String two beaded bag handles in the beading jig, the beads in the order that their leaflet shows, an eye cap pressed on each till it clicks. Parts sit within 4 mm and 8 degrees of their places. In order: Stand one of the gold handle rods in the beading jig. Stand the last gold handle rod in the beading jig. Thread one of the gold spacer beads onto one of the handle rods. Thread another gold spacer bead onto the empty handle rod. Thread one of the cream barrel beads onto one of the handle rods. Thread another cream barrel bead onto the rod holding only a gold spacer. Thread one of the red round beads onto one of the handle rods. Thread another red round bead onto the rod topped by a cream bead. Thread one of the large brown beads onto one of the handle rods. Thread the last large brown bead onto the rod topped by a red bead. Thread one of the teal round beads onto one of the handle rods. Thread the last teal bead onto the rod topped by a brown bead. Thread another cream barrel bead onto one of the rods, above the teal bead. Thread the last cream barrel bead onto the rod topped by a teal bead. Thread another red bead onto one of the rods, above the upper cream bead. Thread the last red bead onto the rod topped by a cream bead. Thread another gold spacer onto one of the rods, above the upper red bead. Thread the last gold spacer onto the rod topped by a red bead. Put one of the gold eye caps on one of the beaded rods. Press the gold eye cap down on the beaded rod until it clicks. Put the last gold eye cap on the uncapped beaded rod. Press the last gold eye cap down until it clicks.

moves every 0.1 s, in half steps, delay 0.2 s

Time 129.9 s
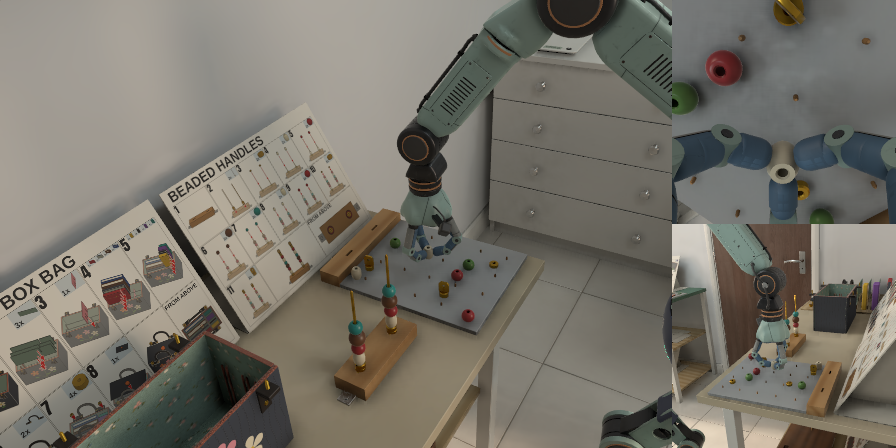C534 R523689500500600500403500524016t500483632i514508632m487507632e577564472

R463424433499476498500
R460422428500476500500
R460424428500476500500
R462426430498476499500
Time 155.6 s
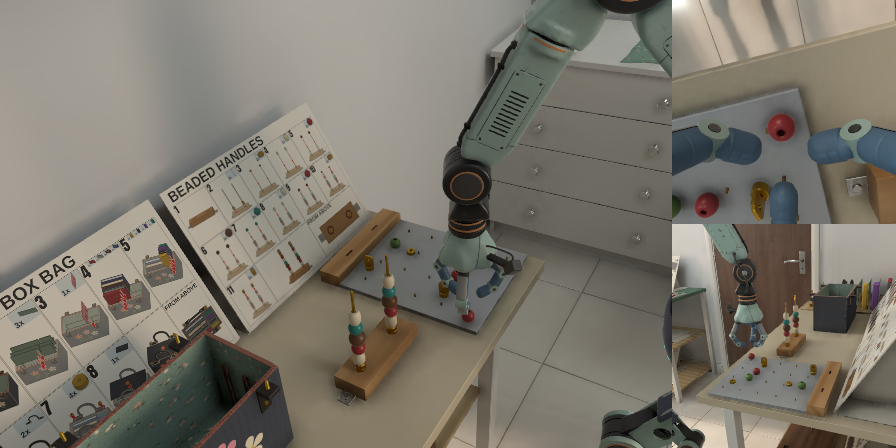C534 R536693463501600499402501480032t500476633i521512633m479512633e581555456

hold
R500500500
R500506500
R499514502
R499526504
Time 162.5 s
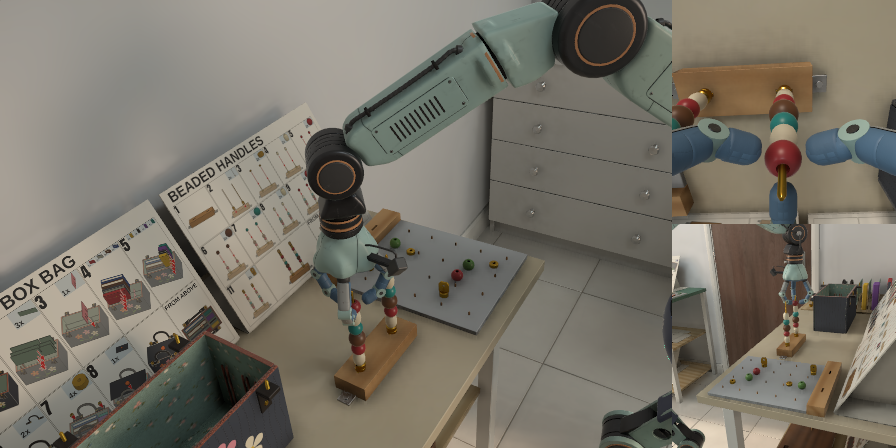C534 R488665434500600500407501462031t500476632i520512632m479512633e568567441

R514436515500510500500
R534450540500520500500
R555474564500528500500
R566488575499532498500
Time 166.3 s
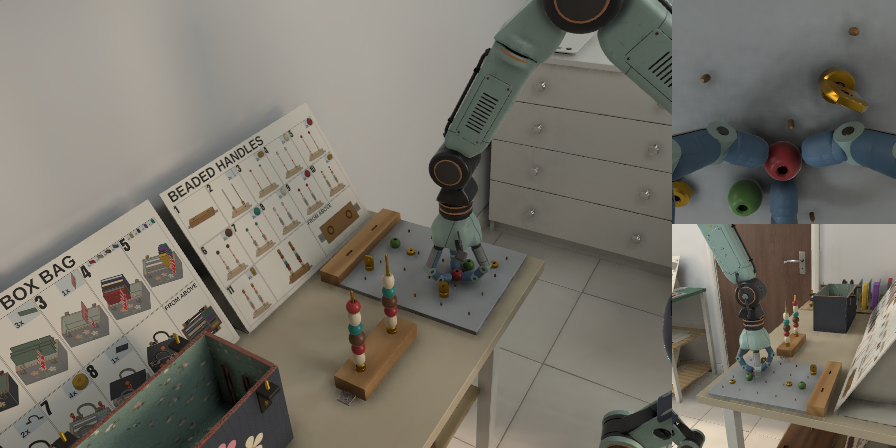C534 R536702492501600500417501555022t500482632i517510632m483510633e577564472

Rt500503500m504497500
Rt500500499i499499499m501499499
Rt500501498i497498497m504498497
hold
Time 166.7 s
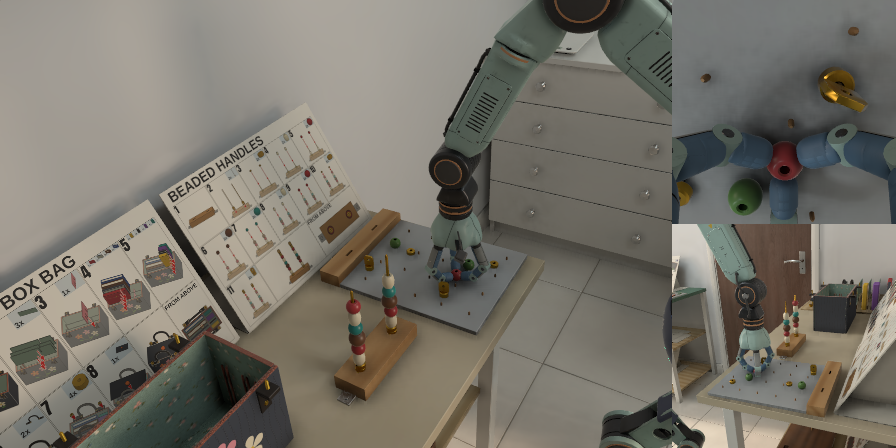C534 R536702492501600500417501555018t500483633i515509633m486508633e577564472

Rm503499498
R500498500
R500486500
R499470498
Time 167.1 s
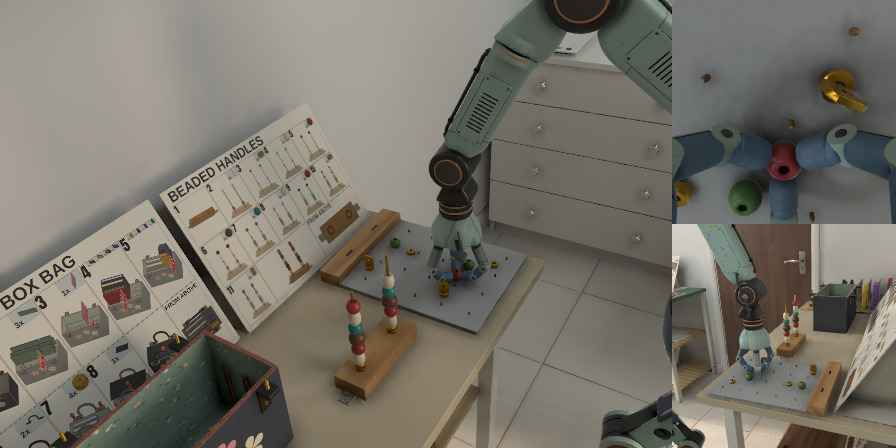C534 R536702492501600500417501555017t500483632i515508632m486508632e577564472

R494444493500498500500
R488422487500494500500
R473416470500488500500
R456420452500486500500
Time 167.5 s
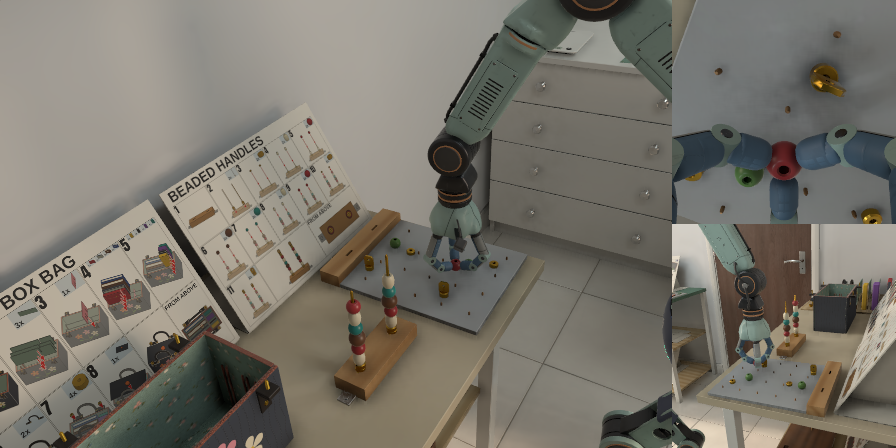C534 R534688490500600500415500552017t500483632i515508632m486508632e582557468

R445422444499486498500
R445424443499486498500
R445428443498486501500
R444428441498486501500
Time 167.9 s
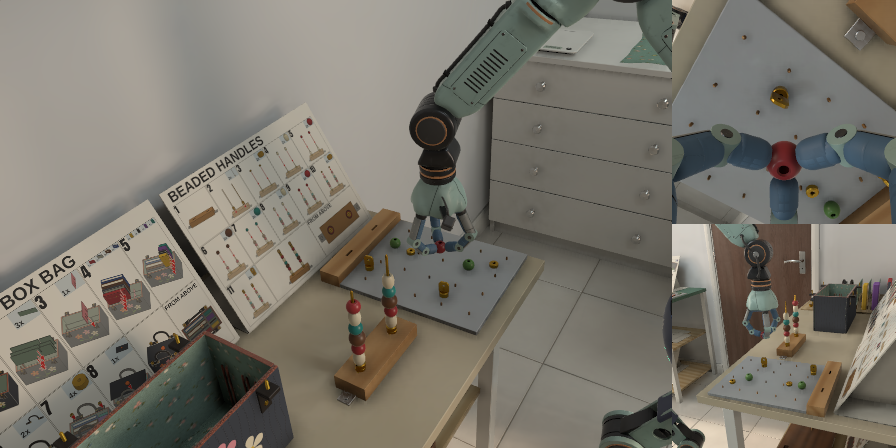C534 R522670477501600500410500543017t500483632i515508632m486508632e586552459

R444430441500486500500
R442432439500486500500
R441442437498488501500
R445458443498490501500
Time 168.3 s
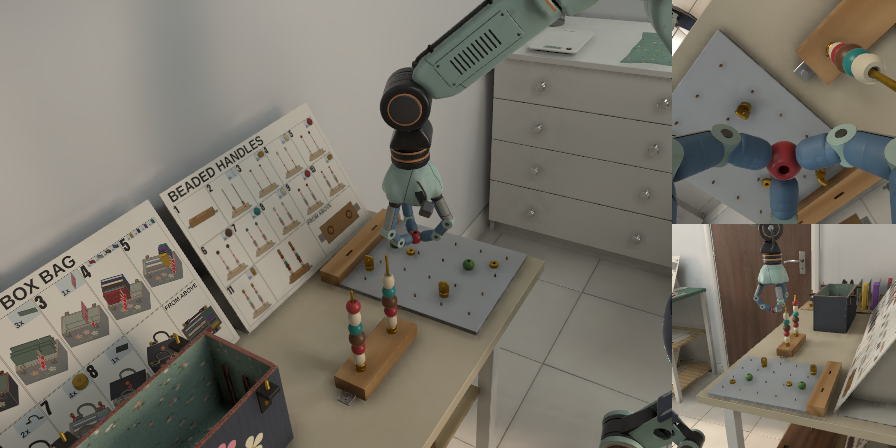C534 R510655463500600500406500533017t500483632i515508632m486508632e587550453

R459480457500494500500
R474494472
R488500487
R497500497498500501500
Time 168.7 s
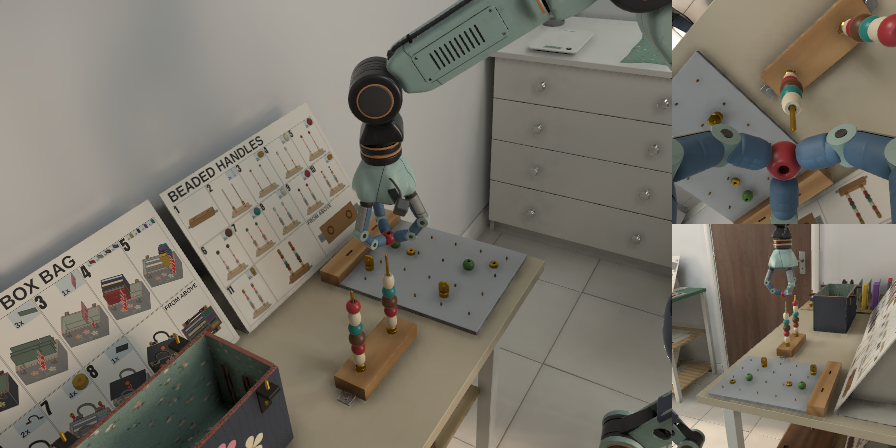C534 R503651455501600500404500529017t500483632i515508632m486508632e582553450

hold
hold
R500514500
R498528501
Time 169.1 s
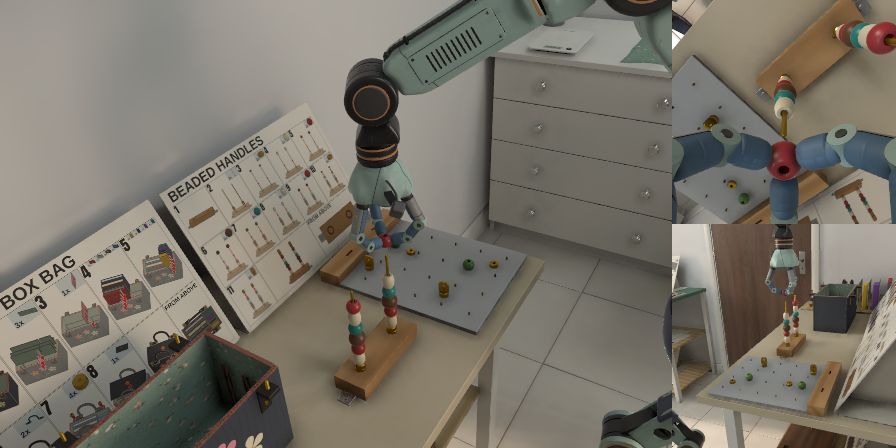C534 R502651455500600500404500529017t500483632i515508632m486508632e582553450

R499532502
R501532502
R500536500
R500542500
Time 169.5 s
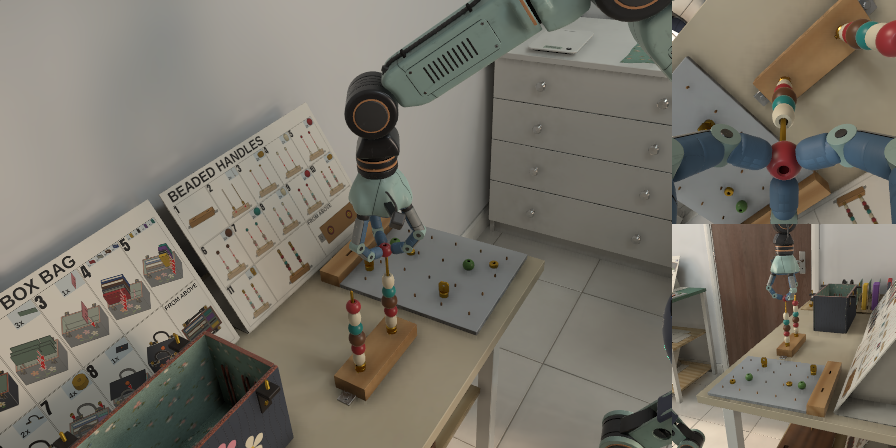C534 R502657455501600500404501529017t500483632i515508632m486508632e580555450

R500538500i498498498m502498498
R500528500
R500512500
hold
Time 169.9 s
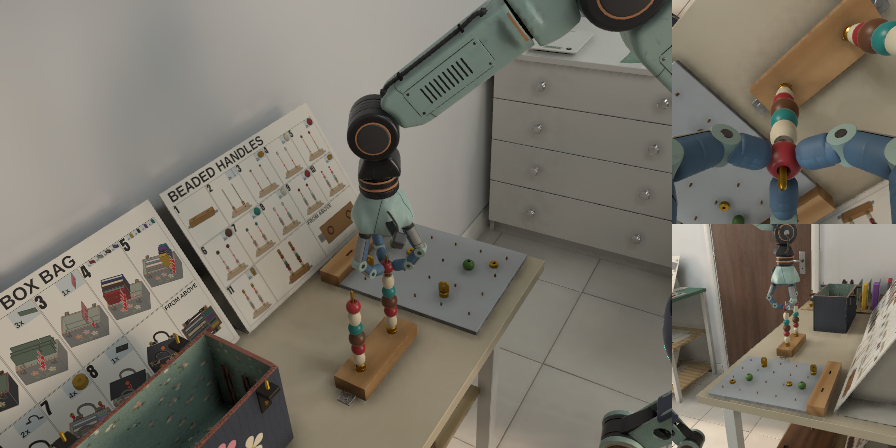C534 R502665455501600500404501529017t500483632i515508632m486507632e577558450

R500500500
hold
Rt500501499i498499499m501499499
Ri499500500m501500500
Rt500499500i501501500m499501500
Rt500497500i503502500m497502500
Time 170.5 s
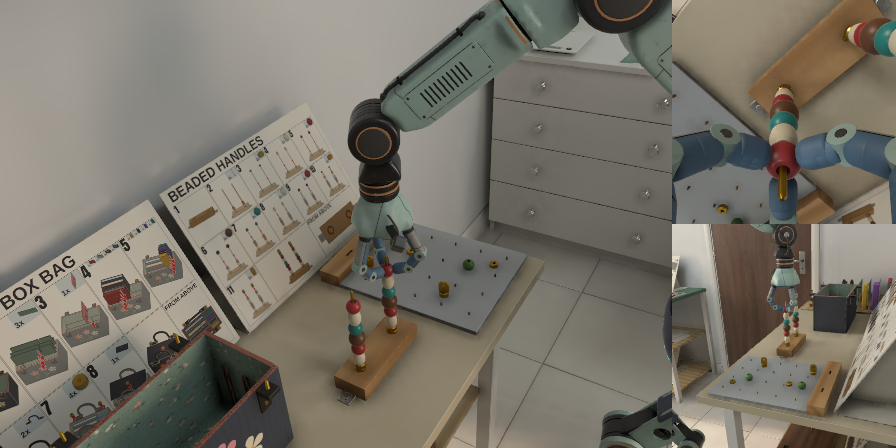C534 R502666455500600500404500529018t500483632i515508632m486507632e577558450

Rt500496500i504502500m497502500
Ri502501500m496502500
Ri501501500
Ri501501500
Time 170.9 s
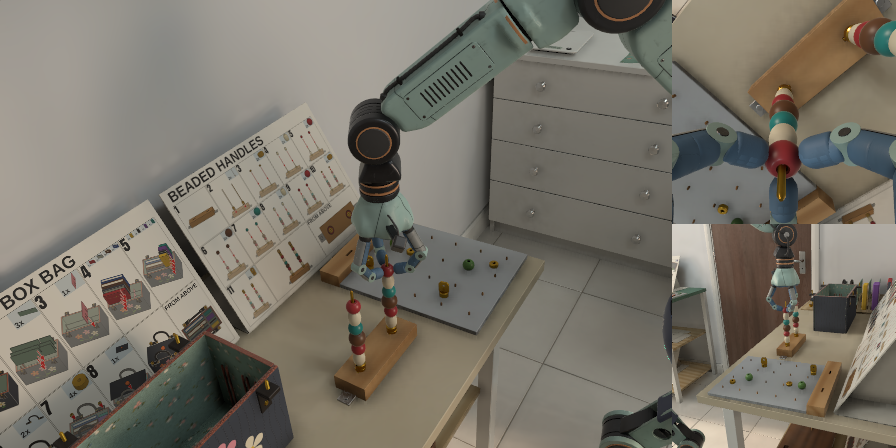C534 R502666455500600500404500529026t500479632i518510632m482510632e577558450

R500498500
R500486500
R500472500500498500500i500500501
R501450502500490500500m500501501
R502438508500482500500
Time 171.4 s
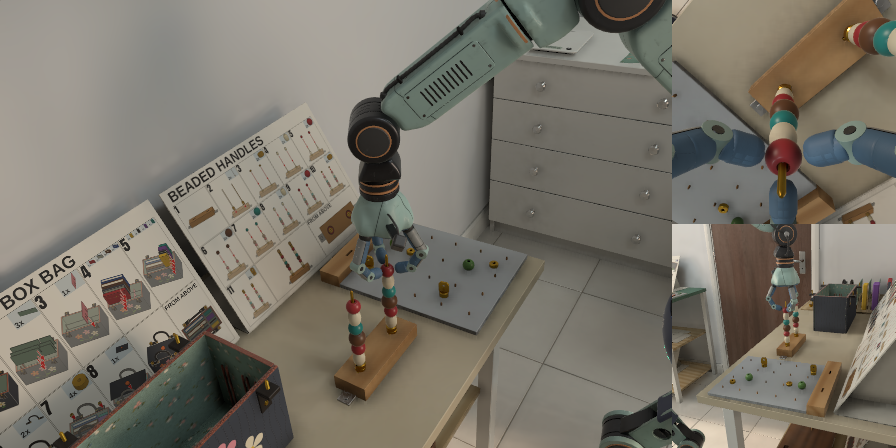C534 R502663455500600500404500529027t500478632i519511632m481510632e578557450

R508456531500474500500
R512484553500468500500
R516510564499464498500
R516526564500464500500
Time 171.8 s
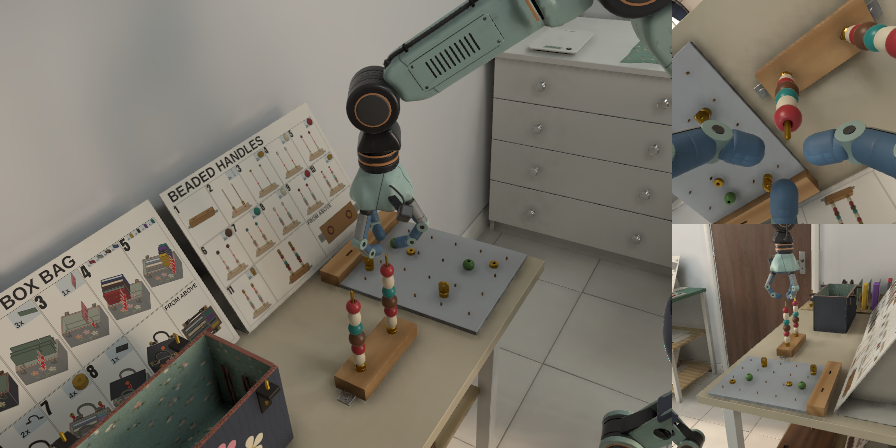C534 R503653461500600500400500510028t500478632i519511633m481511633e582554452

R515536562500464500500
R514540560500464500500
R514544560500462500500
R514542560500462500500
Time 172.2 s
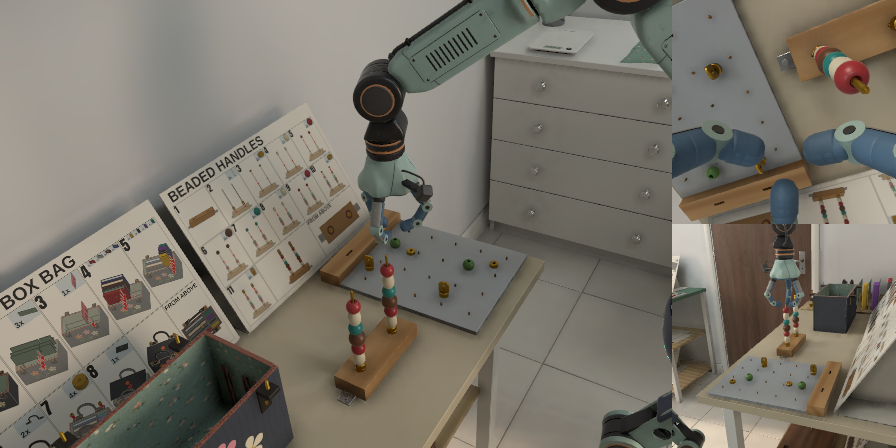C534 R507661475500600499402500482028t500478632i519511633m481511633e581556458

R514542558502464499500
R514544558502464499500
R514544560500464500500
R514544558501464502500
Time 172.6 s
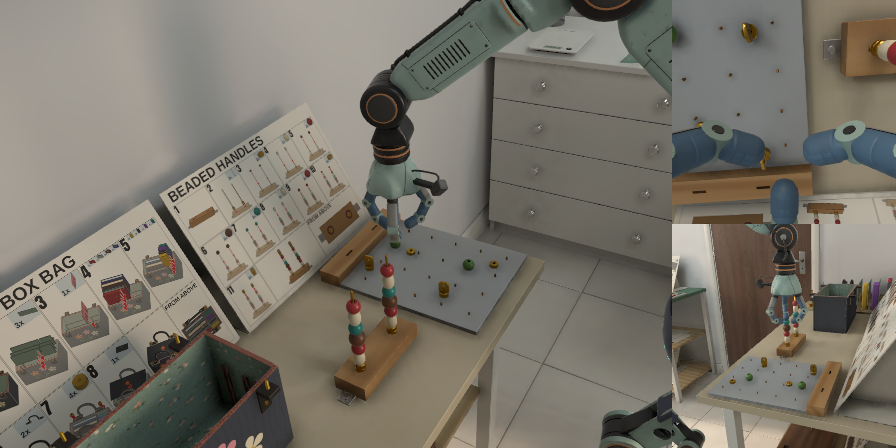C534 R509669487501600500409501458028t500478632i519511633m481511633e578560464

R514544558501464502500
R516542558500464500500
R514542558500462500500
R514544558500462500500
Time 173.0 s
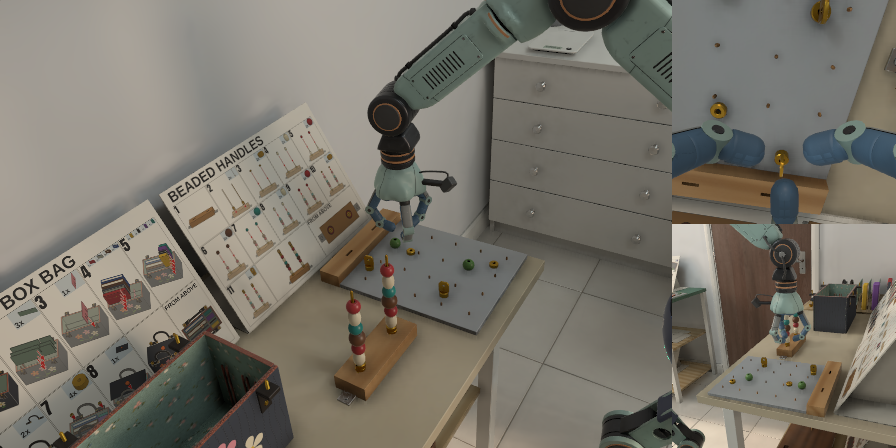C534 R513680502501600500427500432028t500478632i519511633m481511633e576565472

R513548555502466501500
R511550547502470501500
R506542529500482500500
R503532512
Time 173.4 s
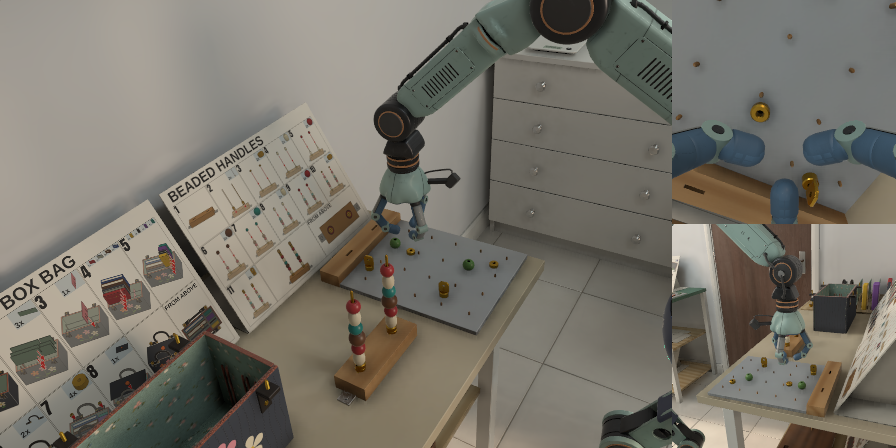C534 R515690514500600500447500415028t500478632i519511633m481511633e573572479

R501516502
R500506500
R500500500
hold
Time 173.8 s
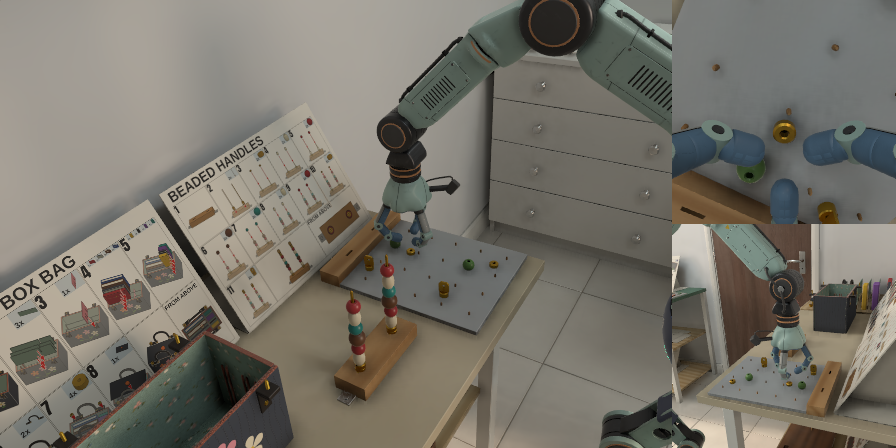C534 R516695515501600500449500414028t500478632i519511633m481511633e572575481

R500500500i499500499m501499499
R500508500t500502499i496498498m504497498
R502520499t500500501i499500500m501499500
R502530499t500502500i497498499m503498499
R500538500t500500501i501500501m499501501
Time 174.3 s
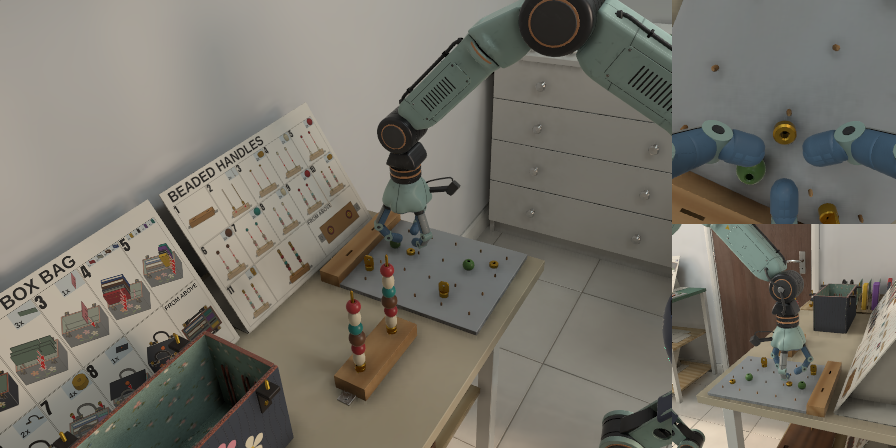C534 R516696515500600500449500414024t500479632i517510632m483510632e572576481

R500532500
R500522500
Ri501501500
hold
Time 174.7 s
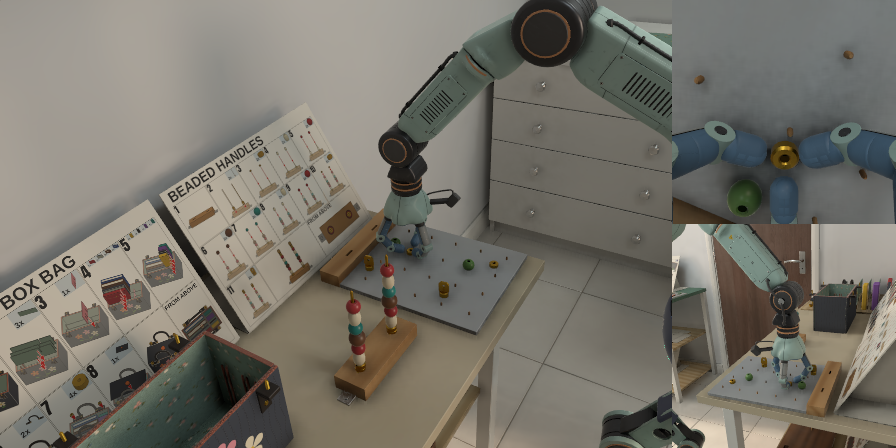C534 R516704515501600500449500414024t500479633i517510633m483510633e570580482

hold
R500502500
R500506500
R500500500m499500500
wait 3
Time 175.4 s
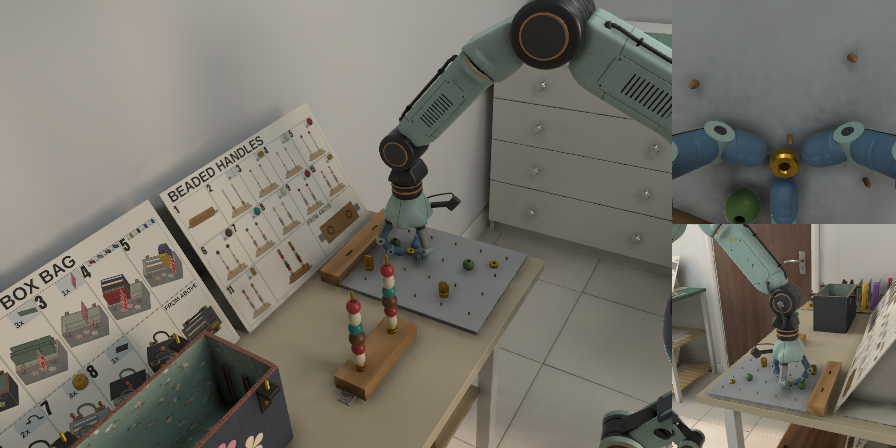C534 R516704515500600500449500414025t500479633i518510632m482510632e569580482

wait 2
Rt500504500i497498500m503498500
Rt500505500i496498500m504498500
R500502500t500505500i496498500m504498500
Rt500504500i496498500m504498500
R500502500t500504500i496497500m504498500
R500504500t500499500i501500500m504498500
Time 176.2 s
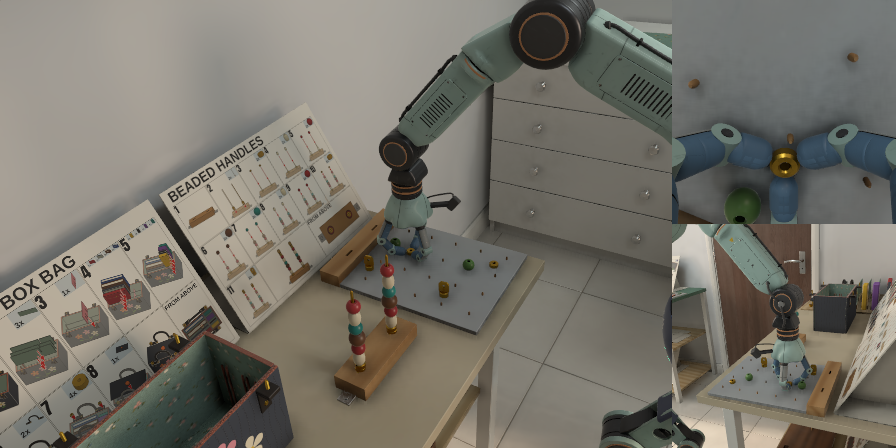C534 R516704515500600500449500414016t500485633i514508633m486508633e569580482

Rt500500498i498498498m502499498
R500504500t500502498i496498497m503498497
R500502500
Rm503499499
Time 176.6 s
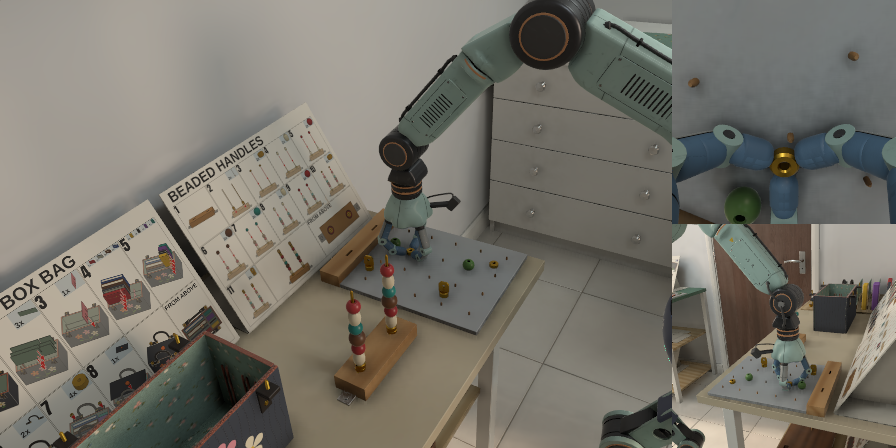C534 R516704515500600500449500414015t500485632i514508632m487507632e569580482

R500500500
hold
hold
R500488500
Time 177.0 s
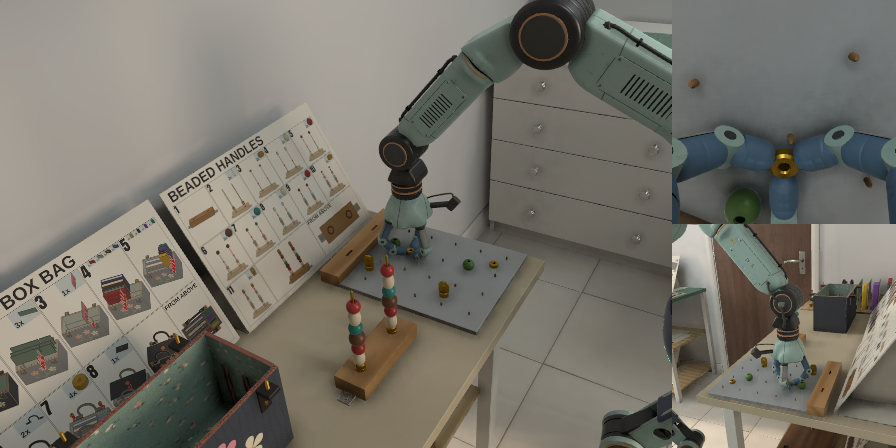C534 R516704515500600500449500414014t500485632i513508632m487507632e569580482

R499470498
R498444494
R496424486
R488420464
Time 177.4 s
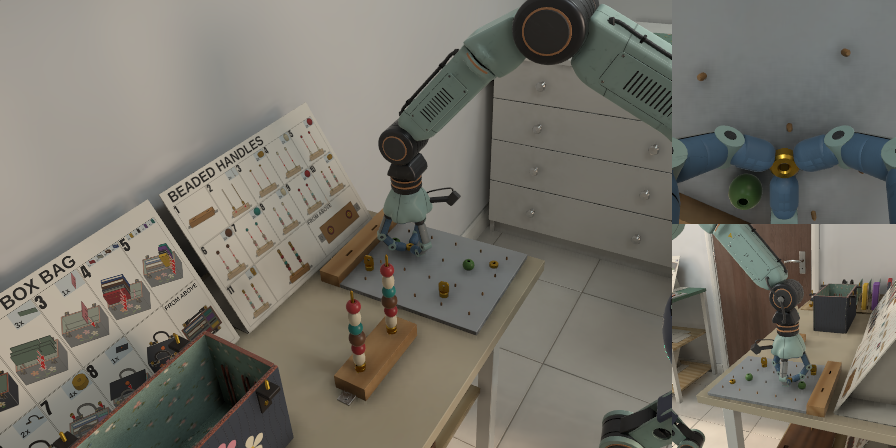C534 R516697515500600500449500414014t500485632i513508632m487508632e571576481

R479426439
R473432422
R469436417
R469440415500500500500
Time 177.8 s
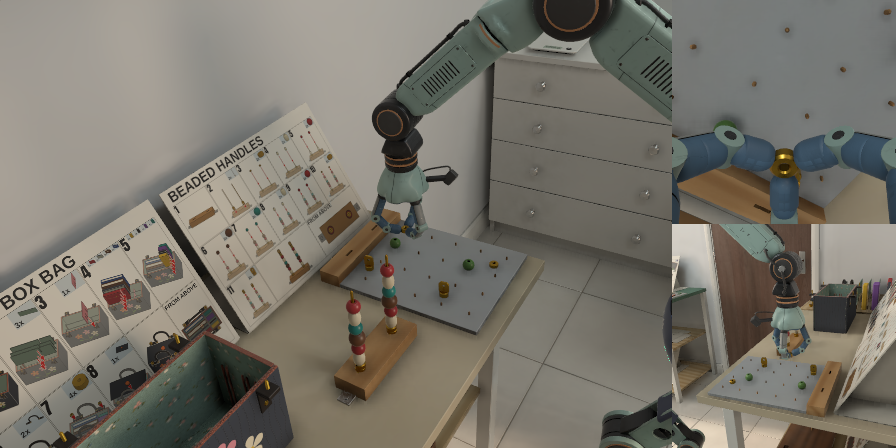C534 R511679500500600501449500414014t500485632i513508632m487508632e575566472

R469440415
R470440415m503498498
R471442419
R469442417
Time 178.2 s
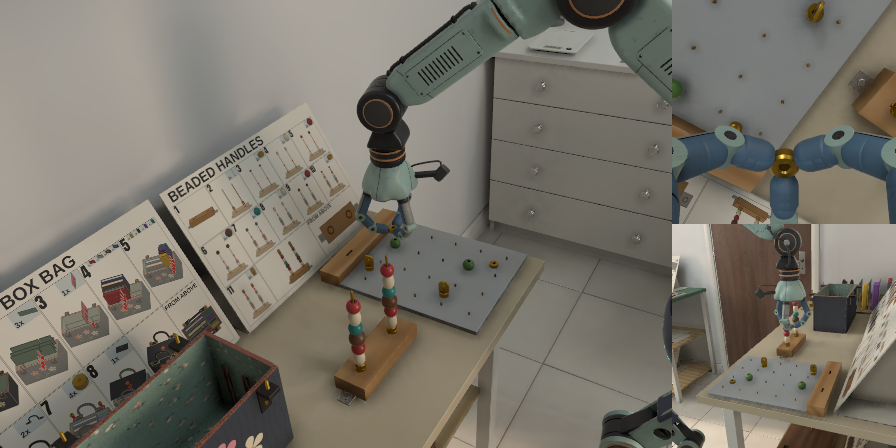C534 R505667484500600501449501414014t500485632i513508632m487508632e578560462

R468442413
R467450411
R466460408
R463476404
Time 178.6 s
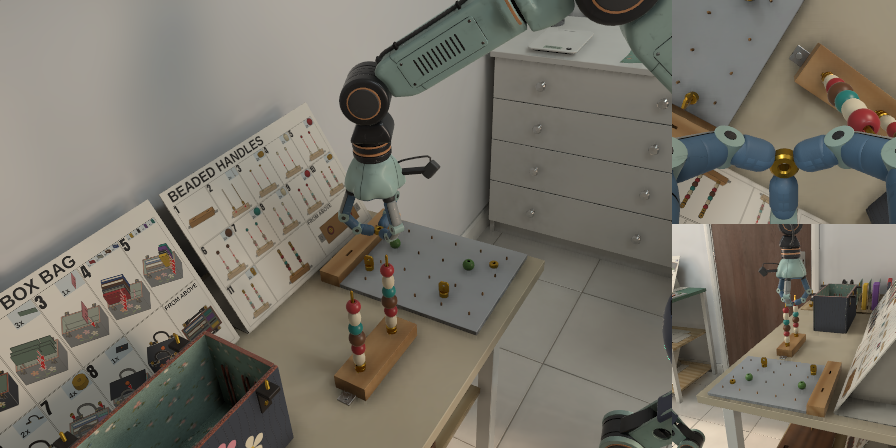C534 R499654465500600501449501414014t500485632i513508632m487507632e578557453

R463490402
R466502408
R469510417
R478510442
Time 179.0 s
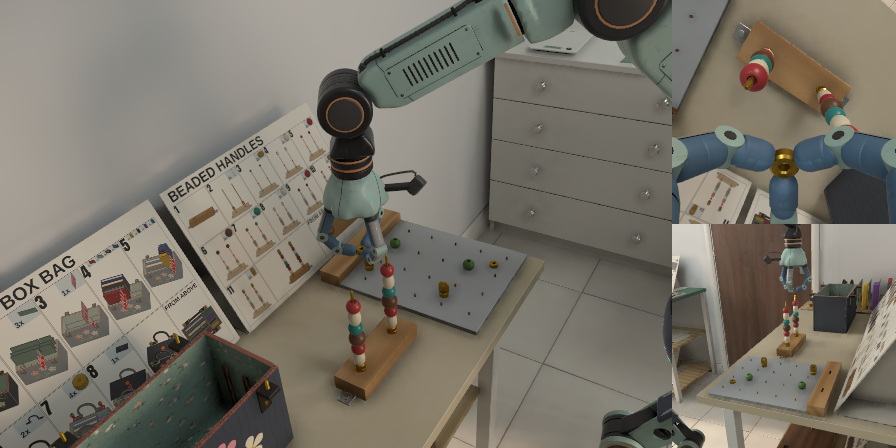C534 R491651443500600501449501414014t500485632i513508632m487507632e574560445

R489506466
R496504485
Ri497497499
hold
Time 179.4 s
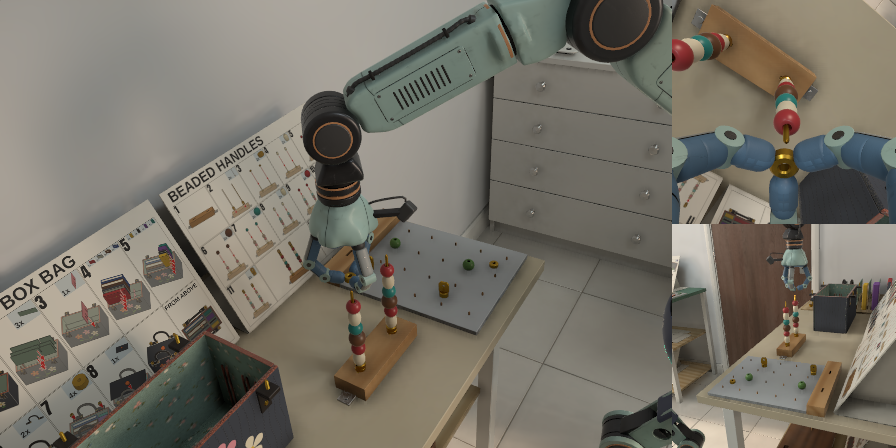C534 R488653434500600500449500414014t500485632i513508632m487507632e571563441

hold
R500510500
R501522502
R499530502
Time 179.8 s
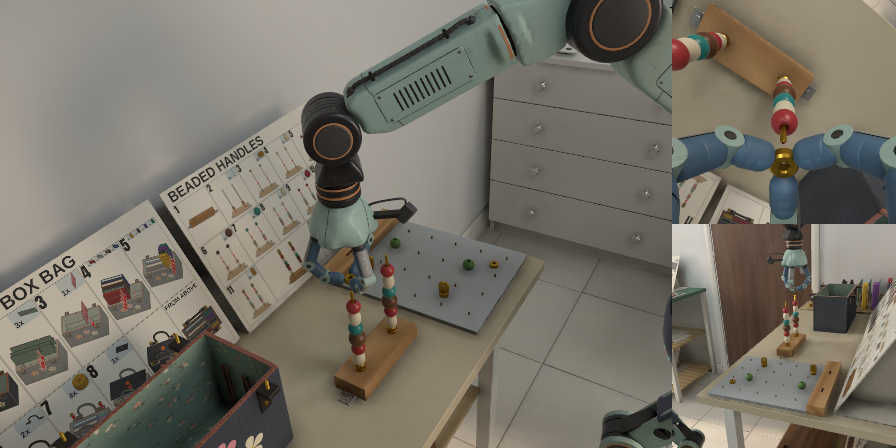C534 R488654434500600500449500414014t500485632i513507633m487507632e571563441

R498530501
R500528500
R500524500
R500514500
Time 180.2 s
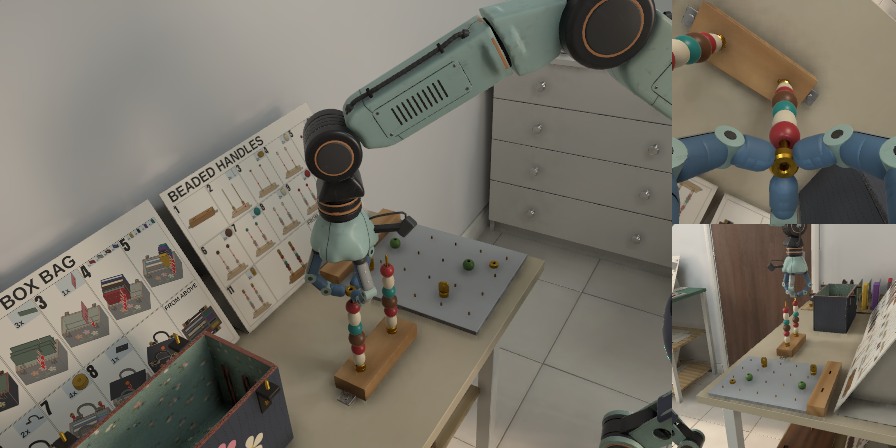C534 R488660434500600500449500414014t500485632i513507633m487507632e569565441

hold
hold
R500500500t500501499i497499498m502498498
Rt500501500i499499500m501499500
Rt500499500i501500500m499501500
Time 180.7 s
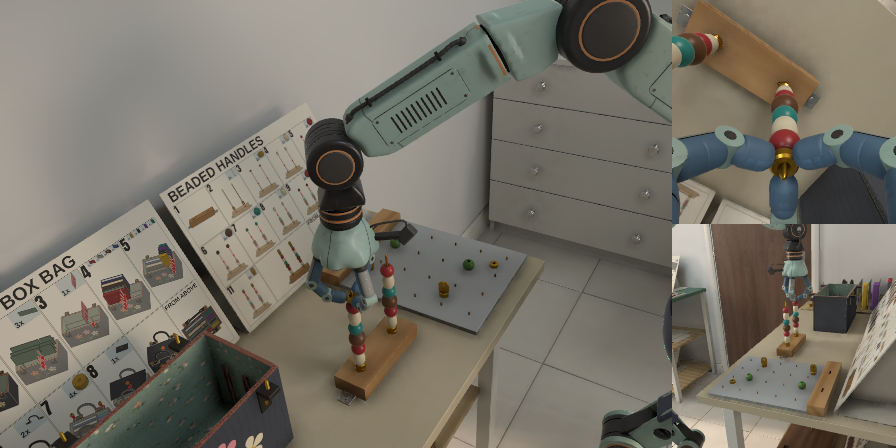C534 R488662434500600500449500414014t500485632i513507633m487507632e568566441

Rt500497500i503502500m497502500
Rt500496500i504502500m496503500
Rm497502500
Rt500498500
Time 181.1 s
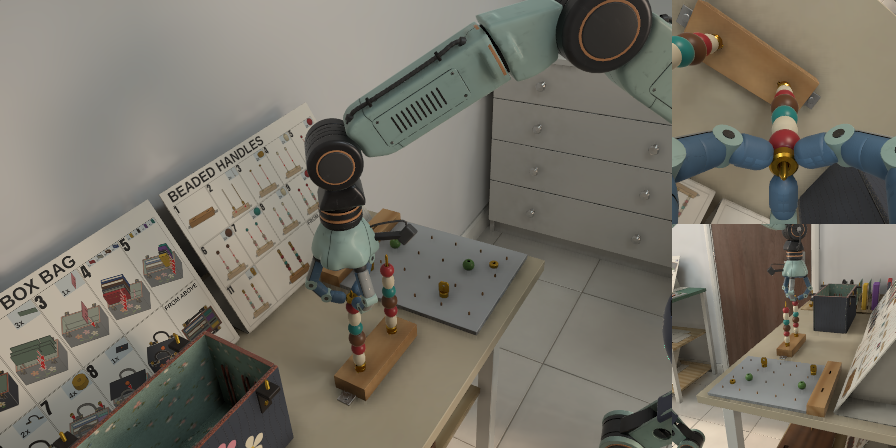C534 R488662434500600500449500414020t500482632i516509633m484509632e568566441

Ri501501499
Rt500499500
R500488500
R502472501
R508448506500498500500
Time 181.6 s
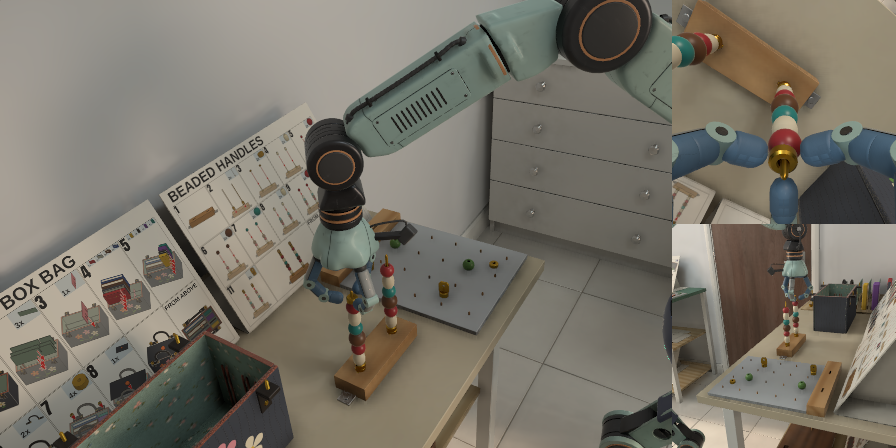C534 R488661434500600500449500414024t500480632i518510632m483510632e569566441

R517434516500494500500
R542450538500490500500
R566478561500484500500
R575498569500482500500
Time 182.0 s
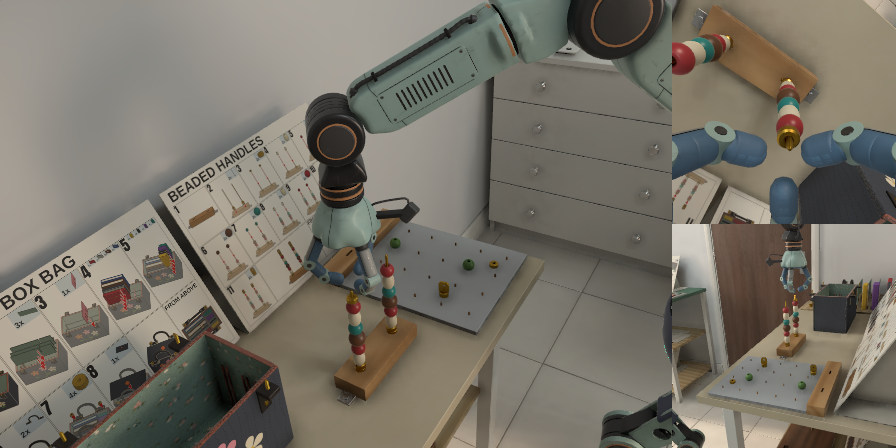C534 R491651437499600500452500412025t500480632i518510632m483510632e575559443

R575510571499482498500
R573524569501482498500
R572534567502482499500
R569540564500482500500
